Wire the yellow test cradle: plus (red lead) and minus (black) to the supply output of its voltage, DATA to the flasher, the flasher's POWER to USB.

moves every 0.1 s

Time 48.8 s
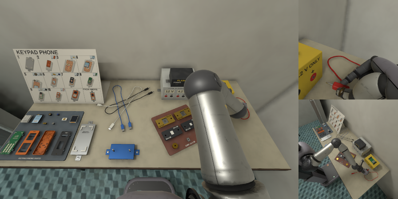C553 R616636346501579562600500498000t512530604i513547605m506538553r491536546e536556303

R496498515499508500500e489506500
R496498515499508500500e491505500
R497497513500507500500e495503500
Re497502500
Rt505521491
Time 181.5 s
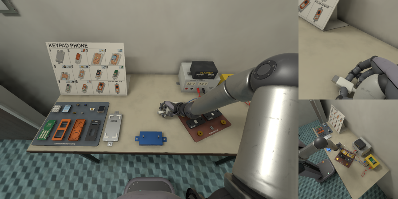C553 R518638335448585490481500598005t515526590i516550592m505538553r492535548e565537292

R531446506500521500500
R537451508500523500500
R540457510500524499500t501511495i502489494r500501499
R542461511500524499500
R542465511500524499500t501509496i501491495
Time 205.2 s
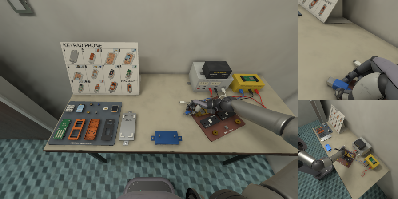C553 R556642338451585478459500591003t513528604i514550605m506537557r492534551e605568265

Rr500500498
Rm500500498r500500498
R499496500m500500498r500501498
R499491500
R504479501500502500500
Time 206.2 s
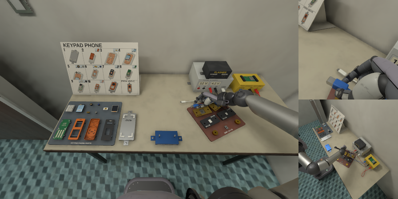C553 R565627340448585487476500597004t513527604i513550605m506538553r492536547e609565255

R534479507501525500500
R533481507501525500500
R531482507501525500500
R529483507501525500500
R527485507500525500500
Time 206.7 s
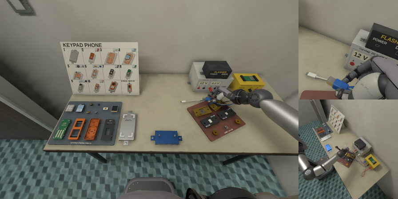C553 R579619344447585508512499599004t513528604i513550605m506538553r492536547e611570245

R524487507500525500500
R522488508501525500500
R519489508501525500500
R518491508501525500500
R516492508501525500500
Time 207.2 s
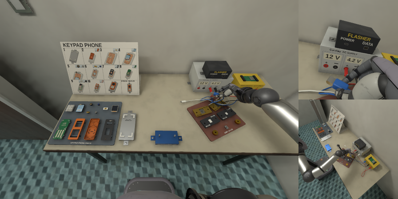C553 R589614348453584526546498589004t513528604i513550605m506538553r492536547e612575241

R514493508501525499500
R513493508501525499500
R511494509501525499500
R511495509501525500500
R509496509501525500500
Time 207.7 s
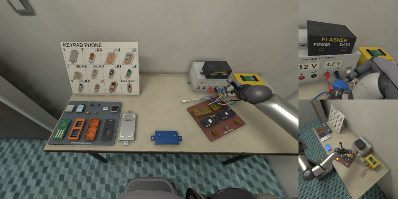C553 R595612352466584542574497567004t513528604i513550605m506538553r492536547e611570245

R508496509501525500500
R508496509501525499500
R508497509500525499500
R507496509500525499500
R507496509501525499500
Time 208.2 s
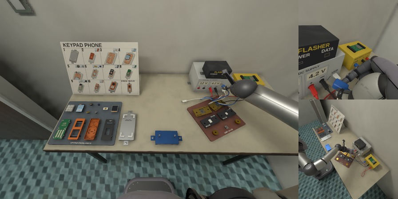C553 R599611356483584551593496537004t513528604i513550605m506538553r492536547e608559255

R507496509501525499500
R507497509501525499500
R506497509500523500500
R505497508500519500500
R503498505500513500500
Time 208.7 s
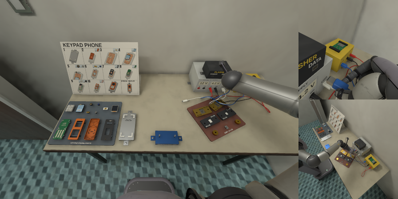C553 R603610360502584555600495503004t513528604i513550605m506538553r492536547e601551267

hold
hold
hold
hold
R499499502
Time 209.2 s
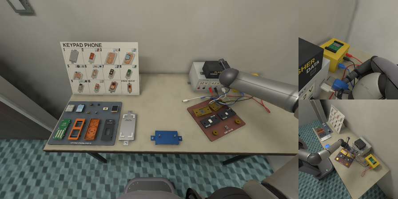C553 R604610361506584555600495497004t513528604i513550605m506538553r492536547e599551269

R500499505499500500500
R500498509498500500500e496501508
R501498512497499500500
R501498513496499500500
R500499514496499500500
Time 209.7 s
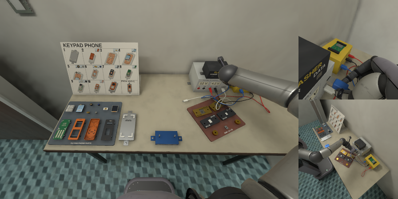C553 R604610365505586551600495498004t513528604i513550605m506538553r492536547e597551273

R500498512
R499498509498499500500
R500498505
R499499502
hold
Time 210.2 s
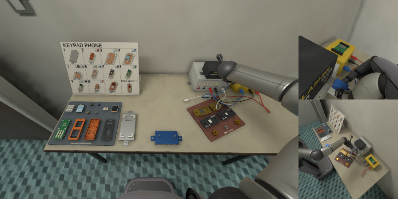C553 R604610368504587549600495499004t513528604i513550605m506538553r492536547e595551276

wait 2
R499498500
hold
R499498501
R499498502
R499499503
R499499504
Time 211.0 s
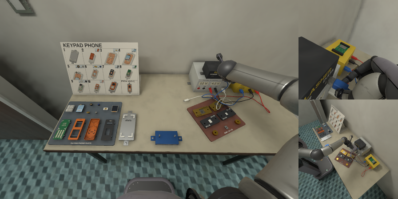C553 R604610369504587549600495499004t513527604i513550605m506538553r492536547e594551277

hold
hold
hold
Ri502490497r500501499
hold
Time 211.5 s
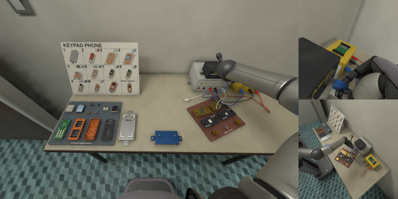C553 R604610370504587549600495499004t512527604i513550605m506538553r492536547e594551278

Rt502511497i502488496
R499499501t503518494i503482492m500499500r500500501
R498499503t504526489i505474487
R497499505t505530486i506471484
R497499507t505532483i506469481
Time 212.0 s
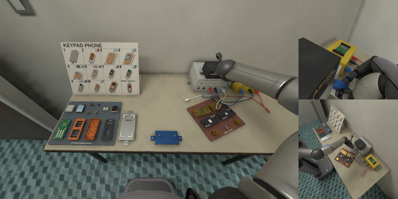C553 R604609370504587549600495499003t512528604i513549605m506537553r492536548e593551278

Rr500500499
R498500505
Rt506531484
hold
hold
R498499502t503517494i503483493
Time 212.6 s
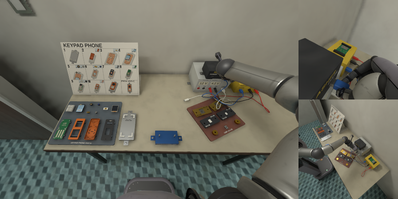C553 R604610372505587549600495499002t512529604i513550605m506537553r492536547e592551280

Rt500501500i500499500
R499499501t500498500i500501500
R499500500t500497500i500502500
R500500494504499501500t501497499i500503499
R501501487508499502500t501495500i500504500m500500502r500499502
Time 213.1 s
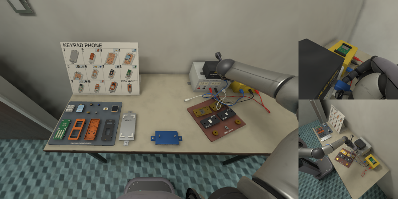C553 R604610371504586550600496499007t511526604i513553605m506537553r492536547e593551278

R502501482511499503500t501496500m500499504r500498505
R502501481512499503500m500500505r500498506
R500501487509499502500m499500505r500499505
Rm499500504r500500504
Rm500499503
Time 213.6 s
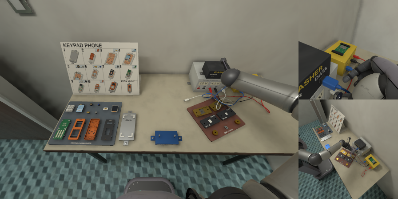C553 R605610366500579561600499500012t512522604i513556606m505537560r492534554e600553270

Rm500500502
R499499499m500500502
hold
R499499499t501504501i500494500
R498500500500500501500
Rt500504501i500494500
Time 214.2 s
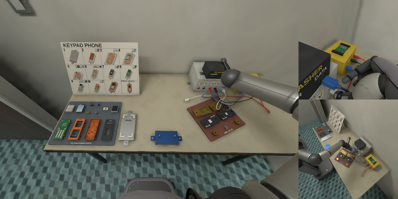C553 R605610366500579562600499500008t512524605i513552606m505536562r492534555e600553270

Rt500505500i500494500
Rt500506500i501494500
Rt500506499i501493499
Rt500506499i501494499
Rt500506500i501495499
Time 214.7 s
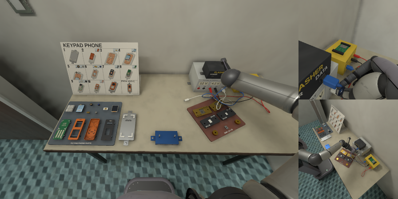C553 R604610366500579562600500501000t513531605i514544606m505536562r492534555e600553270

R499499500i501495499
R498499502t500506500
R498499505t500508499i501495498
R498499506t500507498i500494498
R497499508t502513495i502488496m500500498r500500499
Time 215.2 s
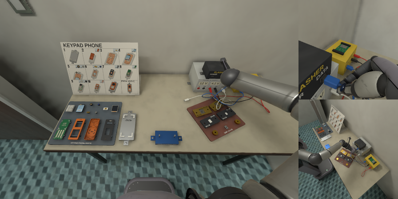C553 R604610367500579561600500500000t512535606i514544606m505536562r492534555e599553271

R496499509t502519493i503481492m500500497r500500498
R495499510t503519492i504480491
R495498510t502519493m500500497r500500498
R495499512i503480491r500500498
R495499513m500500497r500500498
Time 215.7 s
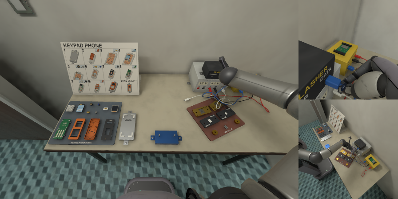C553 R604610369500579561600500500000t511536605i514545606m505536558r492534552e597552274

R495499511r500500498
R495498510m500500497r500500498
Rr500500498
Rm500500498r500500498
Rm500501498r500501498
hold
Ri504480491
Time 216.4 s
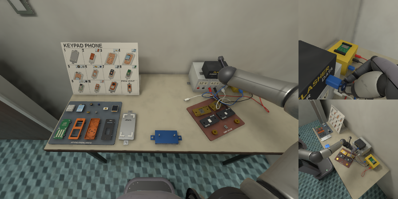C552 R603611370500579561600500499000t511536605i514545606m505537553r492535548e597552275

R497498507t503510496i503487495m500500502r500500501
R498499505t502496499i500501499m500499506r500499504
R499499502t502486499i499511499m500499507r500499507
R499498501t501484499i498513499m500499506r500499506
R499499499t501485499i498513499m500500504
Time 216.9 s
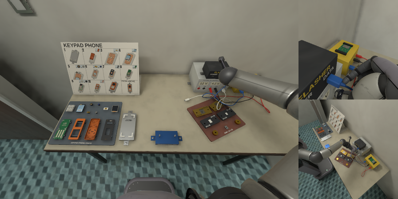C553 R604610368500579561600500500009t512524604i513554605m505536561r492534555e598552273

R501498498t500494500i498512500
R500495496i499505500
R499489494t500501501i500499501
R498479488i501497501e508499485
R499470483t500501500i501497500e512500478
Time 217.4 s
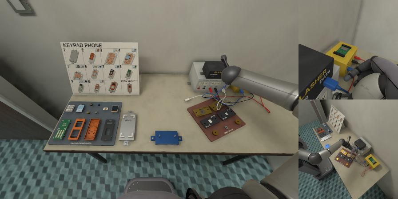C553 R604606366500579562600500500015t512520605i513559606m505536562r492534555e599551270

R499468480i500498500e512500477
R499472482
R499482488
R499491494
hold
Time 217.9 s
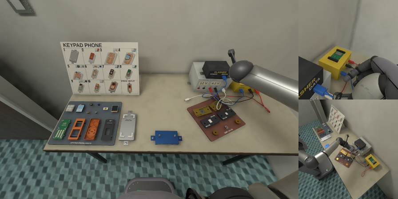C553 R604597361500579562600500501014t513521604i512558605m505536562r492534555e603551263

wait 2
Rt500499500i500501500
Rt500493501i500509501
Rt500482502i500520501
Rt500474500i500526499
Rt500476497i500521497
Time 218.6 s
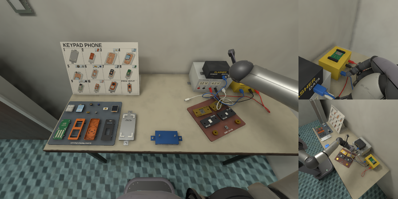C553 R604597361500579562600500500041t512504606i512578607m505536562r492534555e603551263

hold
hold
hold
Rt500499500
B500504500
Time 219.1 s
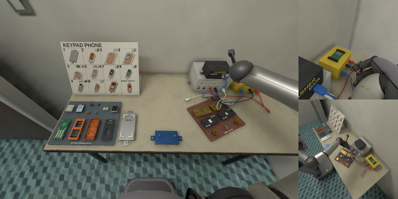C553 R604597361500579562600500500061t512489603i512589604m505536562r492534555e603551263

B499517499
B497532498
B496541498
B497539498
B498526499
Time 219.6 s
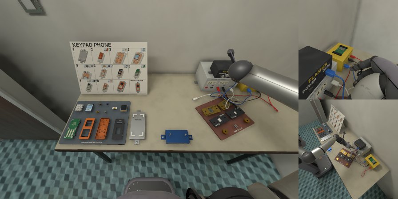C553 R604597361500579562600499501061t512489603i512589604m505536562r492534555e604551263

hold
hold
hold
hold
hold
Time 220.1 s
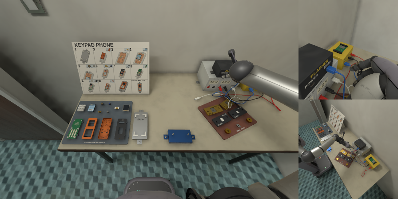C553 R604598361499579561600500500061t512489603i512589604m505536562r492534555e602551262

hold
hold
hold
R498502500500496500500t500507501i500493501
R495504500500492500500t500511499i500488497
